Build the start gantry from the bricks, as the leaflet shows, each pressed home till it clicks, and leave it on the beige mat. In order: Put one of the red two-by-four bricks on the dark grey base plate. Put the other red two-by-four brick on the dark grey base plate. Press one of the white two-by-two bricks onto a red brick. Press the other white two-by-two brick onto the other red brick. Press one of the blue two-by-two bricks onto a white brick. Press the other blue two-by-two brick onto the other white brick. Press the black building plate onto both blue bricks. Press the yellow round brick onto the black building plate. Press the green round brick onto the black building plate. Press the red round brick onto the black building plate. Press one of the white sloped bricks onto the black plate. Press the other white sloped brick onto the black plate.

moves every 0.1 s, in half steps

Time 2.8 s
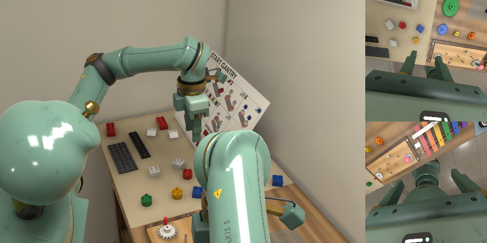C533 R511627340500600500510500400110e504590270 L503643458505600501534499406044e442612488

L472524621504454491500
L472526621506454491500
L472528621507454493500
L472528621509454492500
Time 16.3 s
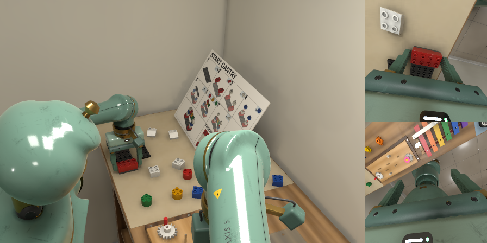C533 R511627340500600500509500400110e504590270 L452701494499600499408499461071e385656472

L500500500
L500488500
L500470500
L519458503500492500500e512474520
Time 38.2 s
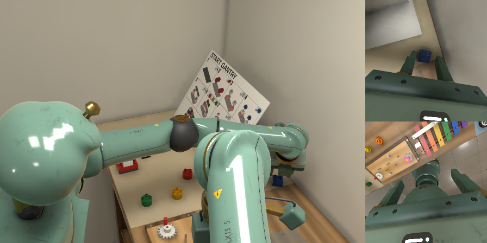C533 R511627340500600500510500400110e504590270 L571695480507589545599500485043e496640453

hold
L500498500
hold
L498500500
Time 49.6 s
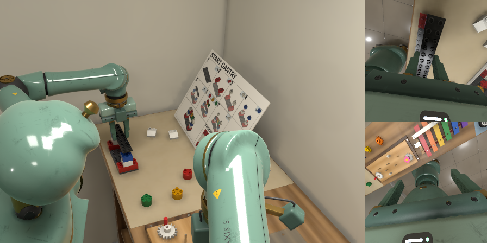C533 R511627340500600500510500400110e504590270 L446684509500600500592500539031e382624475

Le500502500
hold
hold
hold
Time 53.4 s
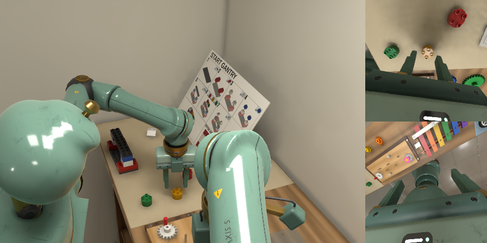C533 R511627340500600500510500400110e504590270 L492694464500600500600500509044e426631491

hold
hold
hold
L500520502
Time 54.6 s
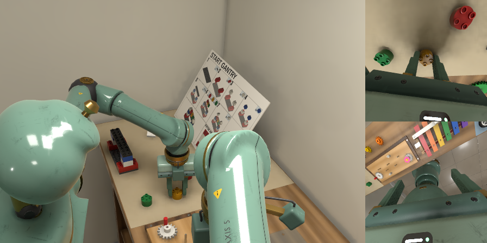C533 R511627340500600500510500400110e504590270 L493701464500600500600500509031e428632491

L491450508500502500500
L467432529500508500500
L441428554500516500500
L421436574500522500500e392466480
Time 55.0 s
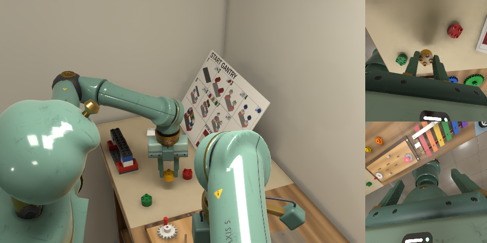C533 R511627340500600500510500400110e504590270 L485687472501600500600499501031e417627490

L412450582500526500500e395478471
L407464587500526502500
L405472589500526502500
L403478590500528502500e417496459
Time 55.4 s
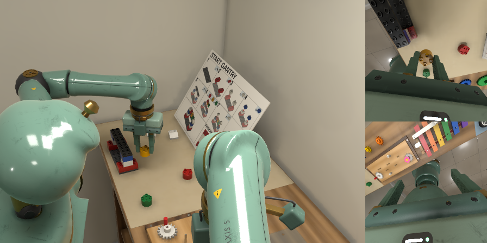C533 R511627340500600500510500400110e504590270 L465680490501600500598499482031e396623483

L405482589500528502500e432508462
L410490584502526502500e447514467
L421500574502522500500e458518473
L445514551502516500500e477518484
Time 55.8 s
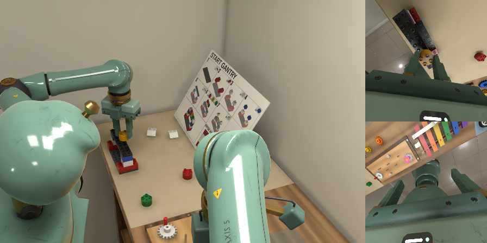C533 R511627340500600500510500400110e504590270 L448679507501600499594499465031e383626476

L469524528500510502500e488518492
L488518512
hold
hold
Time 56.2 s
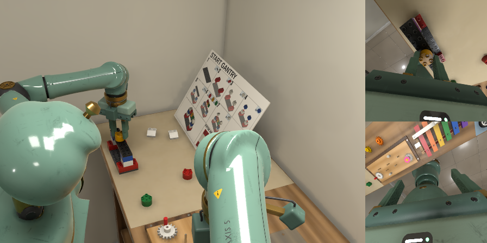C533 R511627340500600500509500400110e504590270 L446682509500600499593500462031e382628475

hold
L500502500
L502506500
L502506500
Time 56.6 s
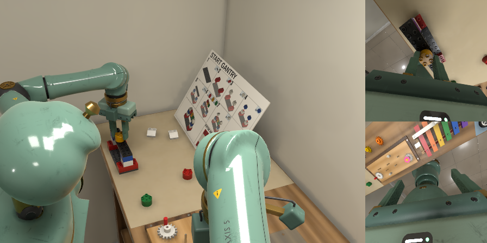C533 R511627340500600500510500400110e504590270 L446683509500600500593500462031e382628475

L500508500
L500518498
L500524498
L500522500
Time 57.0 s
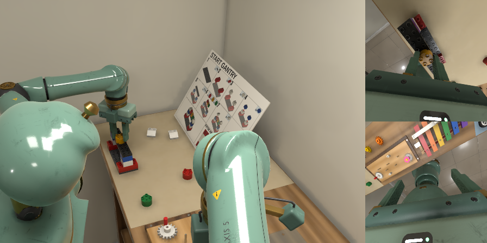C533 R511627340500600500510500400110e504590270 L446684509500600500593500462031e382629475

hold
L500512500
L500502500
L500500498500500500500
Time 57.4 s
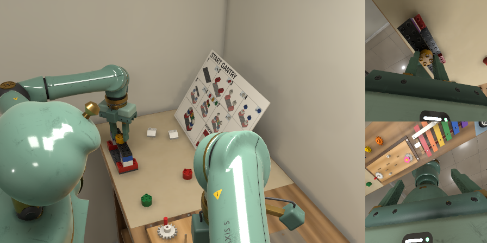C533 R511627340500600500509500400110e504590270 L446684509500600500593500462031e382628475

hold
hold
hold
L498500500500500500513
hold
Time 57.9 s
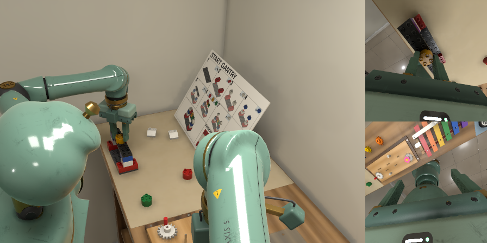C533 R511627340500600500510500400110e504590270 L446684509500600500593500462039e382628475

hold
L500500500
L500496500
L500476500e502496502
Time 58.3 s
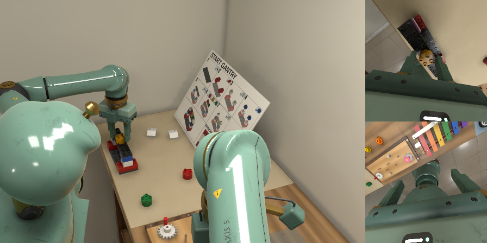C533 R511627340500600500510500400110e504590270 L446683509500600500593500462044e382628475

L503456493e502488502
L519458460500504500500e500482500
L534470424500510500500e504480501
L546490402500514500500e511486506
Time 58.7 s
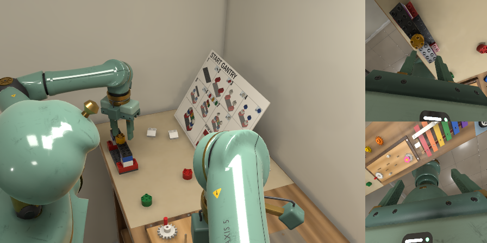C533 R511627340500600500510500400110e504590270 L451676499500600501591500458044e382625475

L549508395500516500500e521494512
L551522393498516500500e530500521
L549530393498516500500e540502527
L549536395498516498500e551506531
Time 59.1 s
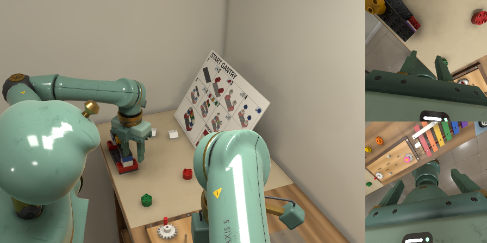C533 R511627340500600500510500400110e504590270 L461681476500600501585501448044e388624479

L548540399498516498500e562510535
L544546408500516498500e568514534
L536550422500514498500
L524548446498510498500
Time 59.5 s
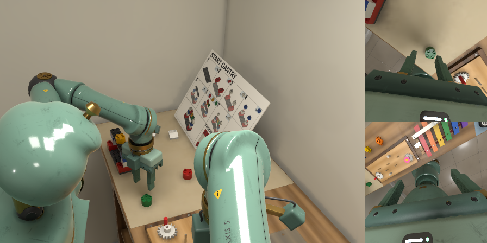C533 R511627340500600500509500400110e504590270 L470691459500600501579500439044e402626486

L511538473498506500500
L504522489
hold
hold
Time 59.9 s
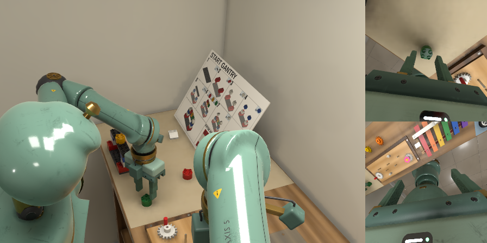C533 R511627340500600500510500400110e504590270 L471695457500600500578500438044e407627488

L498500500
L498504500
L500518498
L502534498
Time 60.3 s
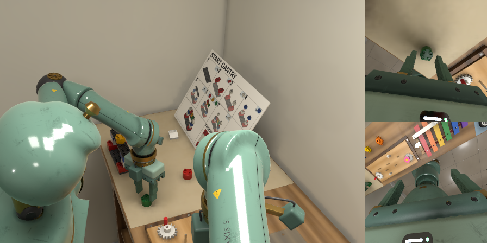C533 R511627340500600500510500400110e504590270 L471698456500600500578500438044e407627488

L502534500
L500522500500500498460
L498510498500500498460
L498502498500500500465
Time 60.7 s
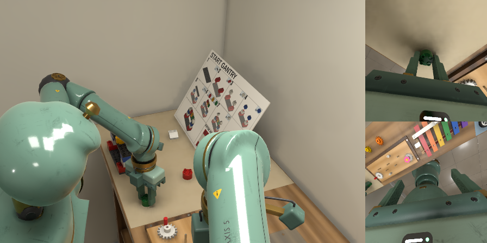C533 R511627340500600500510500400110e504590270 L471702456501600500578500438030e409628488

L498500500500500500500
L500496500
L498476502
L495452507500498500500
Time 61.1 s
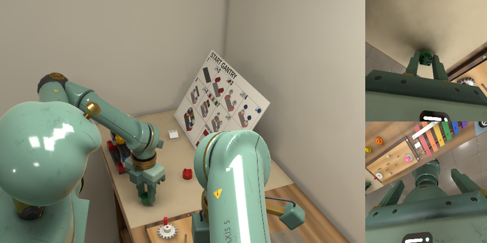C533 R511627340500600500510500400110e504590270 L471699457501600500578499438030e408627488

L480434534500480500500e448492482
L466426566500458500500e425486470
L454434588498438500500e415480461
L448448602498426502500e429476461
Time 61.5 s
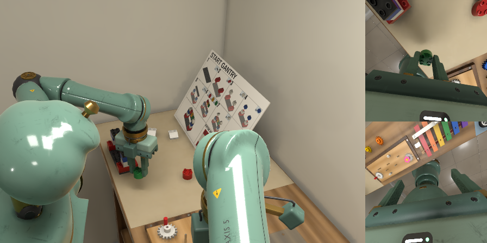C533 R511627340500600500510500400110e504590270 L464685471501600499594499467030e394624482

L446460610500420502500e438476461
L444470611500422502500e453478466
L447480606500426500500e466482474
L453490595502434500500e481486483
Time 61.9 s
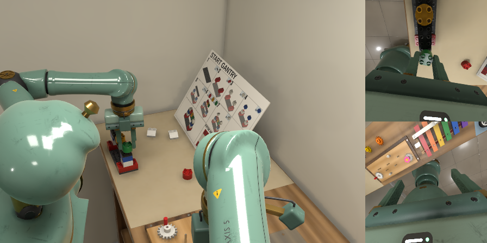C533 R511627340500600500510500400110e504590270 L453679494501600499598499522030e383620475

L466508566502454502500e490494492
L480520536502472502500e498502498
L492516514
L497504505500496500500
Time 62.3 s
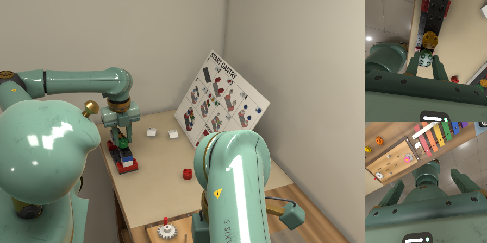C533 R511627340500600500510500400110e504590270 L449682501500600501592500539030e382620474

hold
hold
L499500504
L497502507
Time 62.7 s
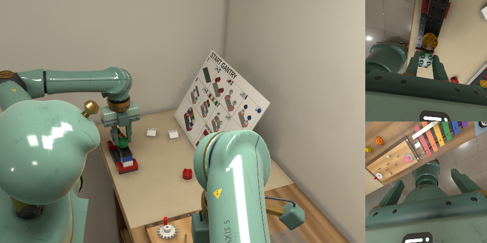C533 R511627340500600500510500400110e504590270 L449682501500600500592500539030e382620475

L497504505
L498504502
L500504500
L500508500
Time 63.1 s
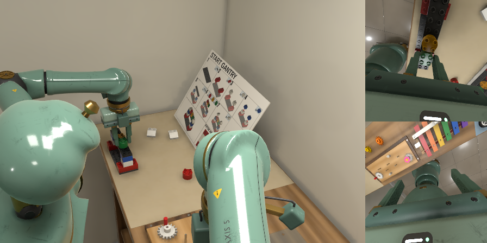C533 R511627340500600500510500400110e504590270 L449683502500600500592500539030e382620475

L500518500
L500524500
L500522500
L500520500500500502500
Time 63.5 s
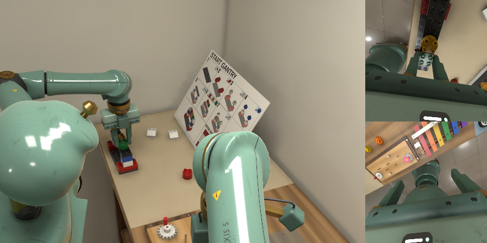C533 R511627340500600500510500400110e504590270 L449684502500600501592500539030e383620475

L500512500
L500502500
L500500500e498506498
hold
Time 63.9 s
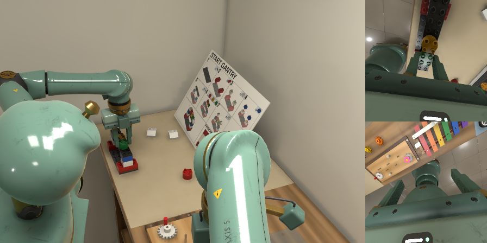C533 R511627340500600500509500400110e504590270 L449684502499600501592500539030e383620475

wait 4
L498502500
hold
hold
L498502500500500500514
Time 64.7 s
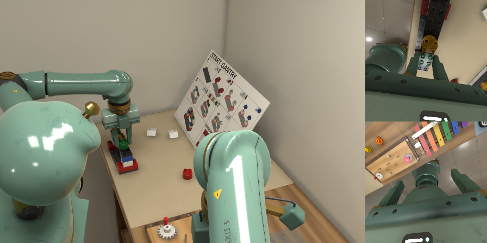C533 R511627340500600500510500400110e504590270 L449684502500600501592500539030e383621475

hold
hold
hold
L500488498
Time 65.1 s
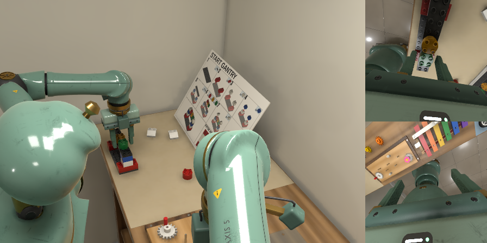C533 R511627340500600500510500400110e504590270 L449685502500600501592500539044e383621475

L500466498
L519456492500504500500
L556462483500512500500e540492527
L589482475498520500500e564506545
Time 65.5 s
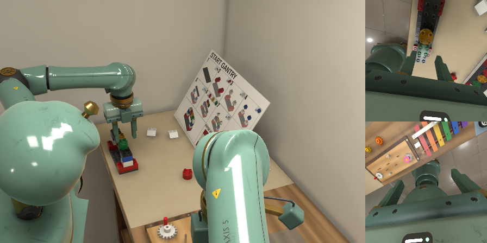C533 R511627340500600500510500400110e504590270 L454677500500600501594500535044e386618477

L604502470498526500500e579516550
L606516468500528500500e591524548
L604524468500528498500
L604532468500530498500
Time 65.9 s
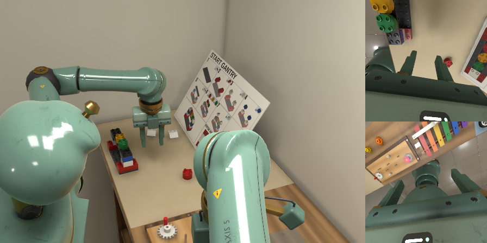C533 R511627340500600500510500400110e504590270 L476680494499600500599501516044e405622487

L602538468500530498500
L594544472502528498500
L585548476502526498500
L562548482502522498500
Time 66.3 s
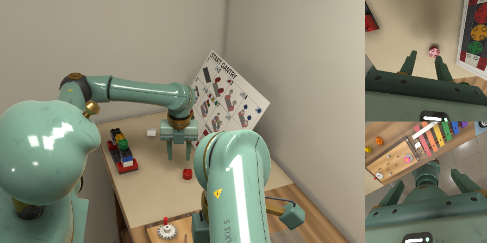C533 R511627340500600500510500400110e504590270 L494688488500600500600500498044e424630491

L535542489500514498500
L513528495500506498500
L502512500
hold
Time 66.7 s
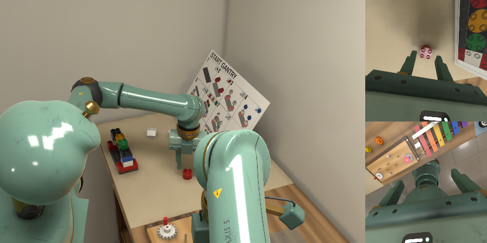C533 R511627340500600500510500400110e504590270 L501696486500600500599500489044e429632491

L498500500
hold
L498508500
L498526500500502500500
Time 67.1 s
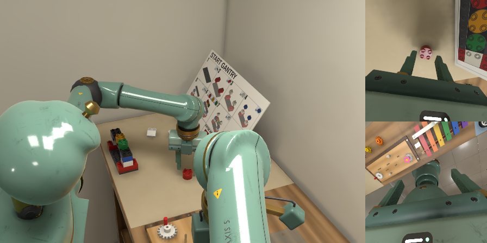C533 R511627340500600500510500400110e504590270 L501696486500600500599500489044e429632491

L498534500
L498528500
L500514500502500500460
L500504500502500500460
